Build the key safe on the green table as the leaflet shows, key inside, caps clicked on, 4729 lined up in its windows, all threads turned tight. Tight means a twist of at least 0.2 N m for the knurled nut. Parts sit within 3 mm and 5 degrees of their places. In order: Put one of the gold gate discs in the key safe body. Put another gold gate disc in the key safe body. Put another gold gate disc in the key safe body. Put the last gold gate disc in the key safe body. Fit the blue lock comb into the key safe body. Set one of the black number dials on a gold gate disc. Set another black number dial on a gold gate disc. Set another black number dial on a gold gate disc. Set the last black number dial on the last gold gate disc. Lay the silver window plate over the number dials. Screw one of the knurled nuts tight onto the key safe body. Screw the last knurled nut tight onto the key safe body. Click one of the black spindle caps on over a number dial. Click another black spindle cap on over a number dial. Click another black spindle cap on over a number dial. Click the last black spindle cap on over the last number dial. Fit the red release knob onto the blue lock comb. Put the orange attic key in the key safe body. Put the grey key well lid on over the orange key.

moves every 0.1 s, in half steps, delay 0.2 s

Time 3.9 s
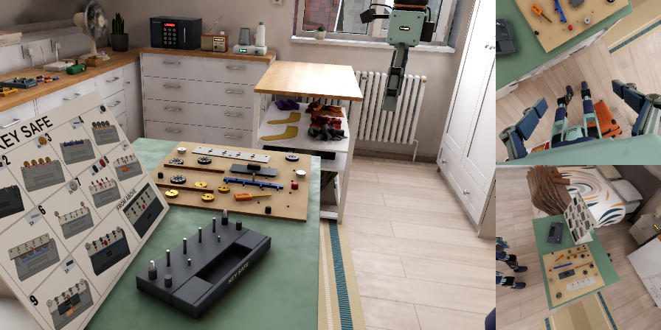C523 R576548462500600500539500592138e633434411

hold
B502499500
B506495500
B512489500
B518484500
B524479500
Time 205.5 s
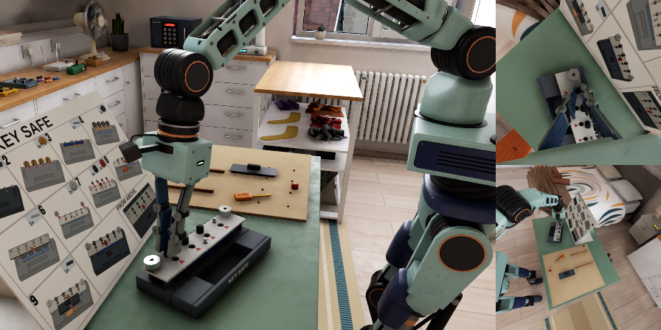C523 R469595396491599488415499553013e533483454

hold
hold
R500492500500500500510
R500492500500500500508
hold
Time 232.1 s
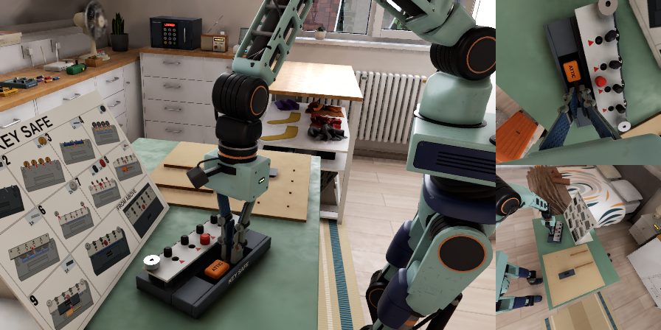C523 R496604404499600499415499553007e538474454

R500500500
hold
R500502500
R500508500
R500514500
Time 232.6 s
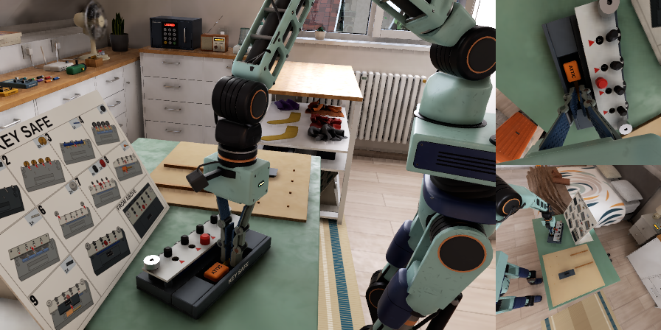C523 R496605404499600499415499553007e538475453

R500512500
hold
hold
R501502502500500500510
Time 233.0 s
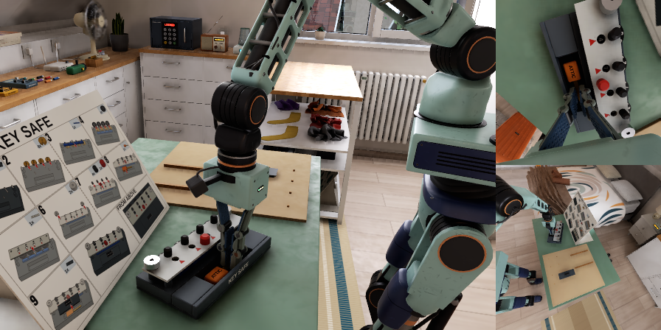C523 R496607404499600499415499553007e537476453

R500500500500500500506
hold
R500502500
hold
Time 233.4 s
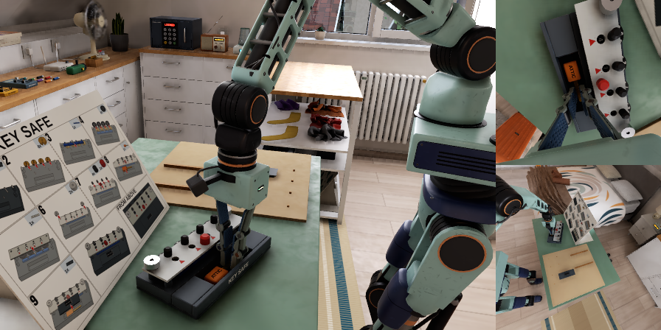C523 R496607404499600499415499553011e537476453

hold
R500472500
R501440504
R502404518500504500500
R506398537500510500503
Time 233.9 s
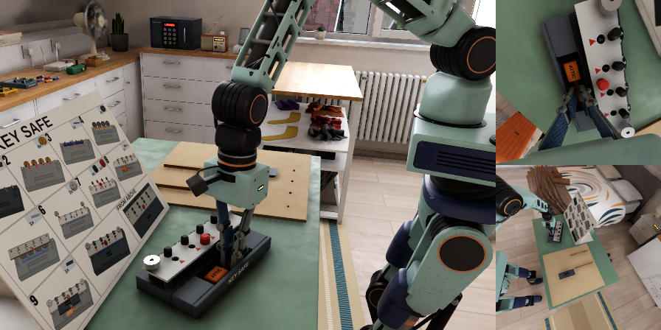C523 R496606404499600499415500553012e537475453

R509428574502524499500
R512464610501538497500
R513490629499544498500
R514498631499546498503e529470565
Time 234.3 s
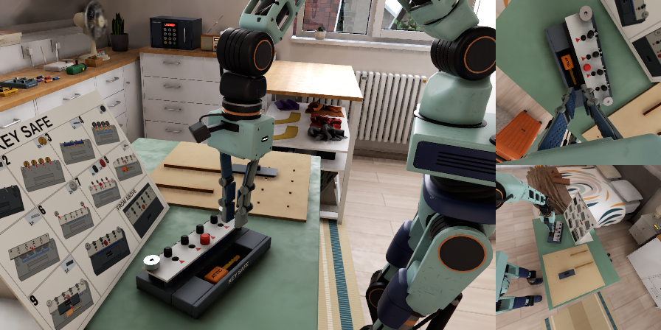C523 R497587412498600500420499560016e546461461

R517500631501544497500
R516502630501542497500
R515500632502544499500
R516500630502544499503
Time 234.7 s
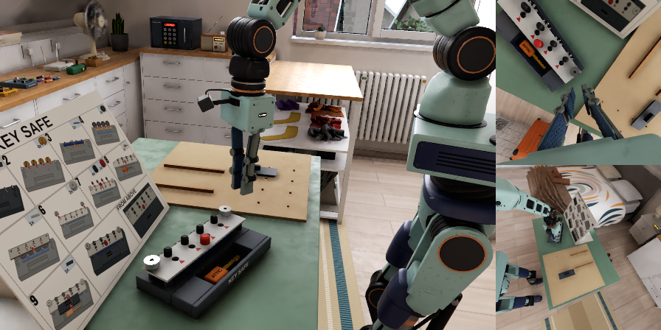C523 R500586440499600499444500583019e553454474

R517500631502544499500
R514500631502542499500
R514500631502542499500
R515502628502542499504
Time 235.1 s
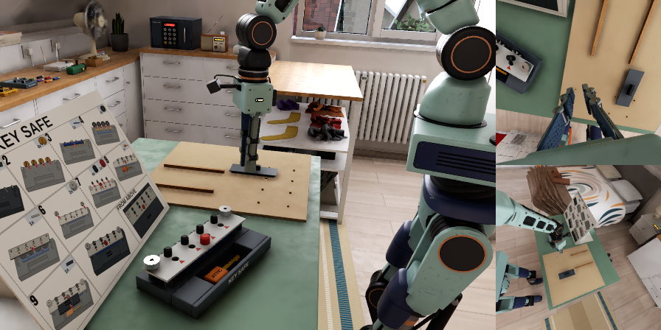C523 R503586468499600500475500597022e560450485

R514514624502544499500
R512530610500540500500
R510548575500526500500
R505554535
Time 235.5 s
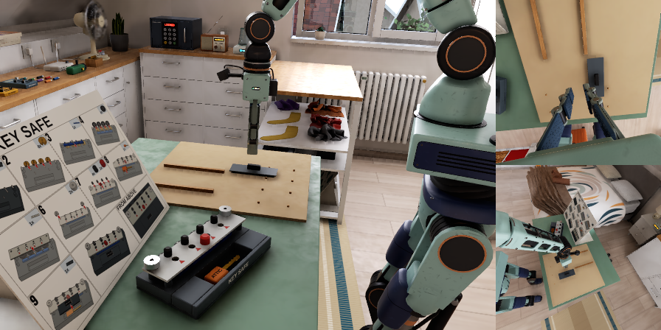C523 R506586493500600500502500600026e563450494

R501542509
R500526500
R500510500
hold
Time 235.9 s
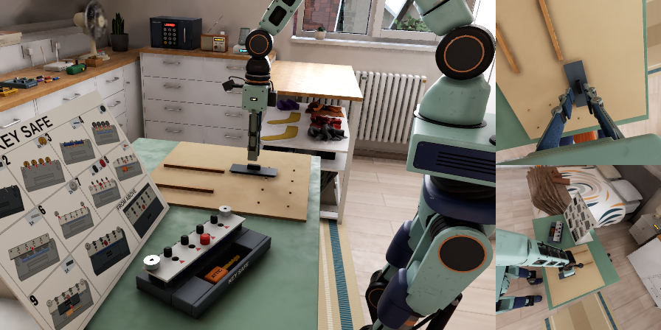C523 R507597507500600499518501598026e559456501

hold
hold
hold
R503516501
R504532499
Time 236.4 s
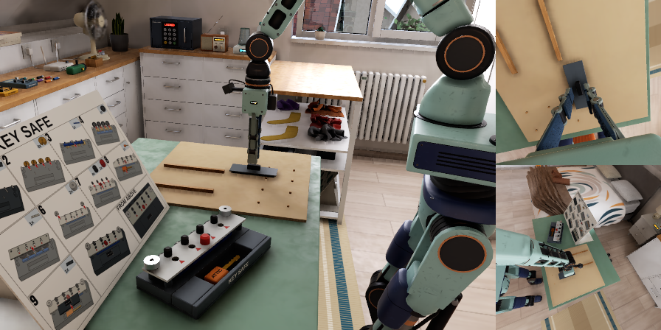C523 R507598507500600500518500598026e558456500

R503532501
R503520501
R500508500
hold
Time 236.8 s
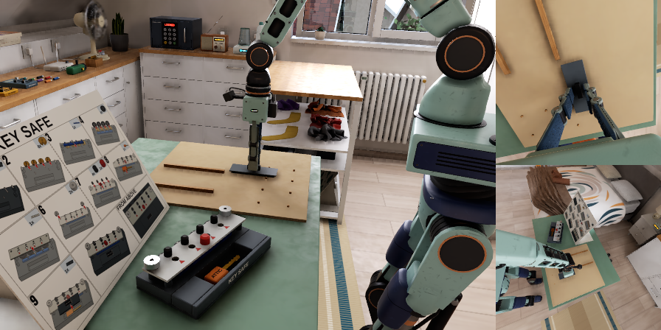C523 R508604507500600500518500598026e555459501

hold
hold
R501500502500500500474
hold
R500500500
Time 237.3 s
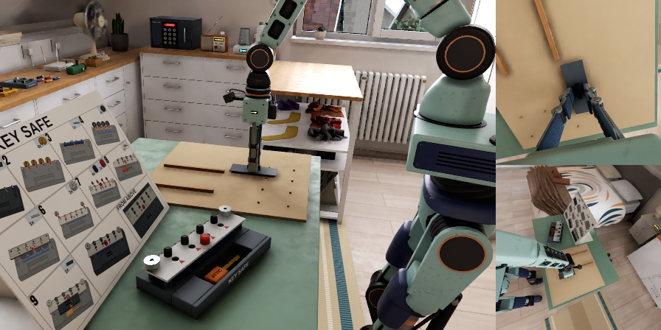C523 R508604507500600500518500598026e554460501

hold
hold
hold
hold
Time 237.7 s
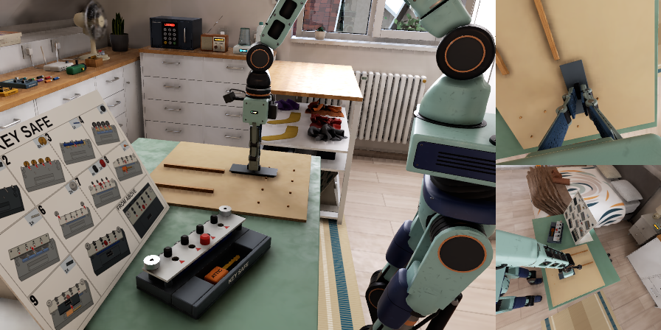C523 R508604507500600500518500598011e554460501

hold
R500470500
R501438497
R498410482500496500500
R493402458500490500500
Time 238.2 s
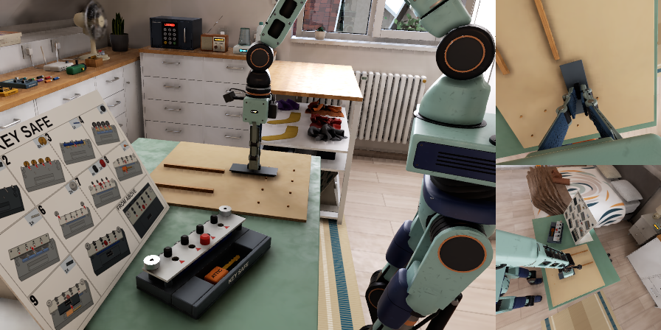C523 R508602507500600500518500598011e556458501

R488430419502476499500
R484468385501462497500e502486460
R481492370501456497500
R480498371500458500500
